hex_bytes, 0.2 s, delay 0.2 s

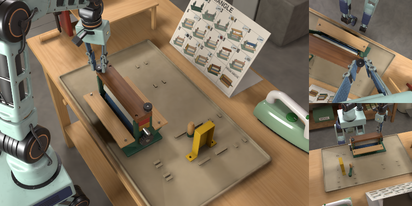R -195 890 962, 0 100 0, -97 0 25, 27. Base. Camera 1112, 0 75 66, 100 0 0

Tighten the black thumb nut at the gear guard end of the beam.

8008008007F380480AB45800800800
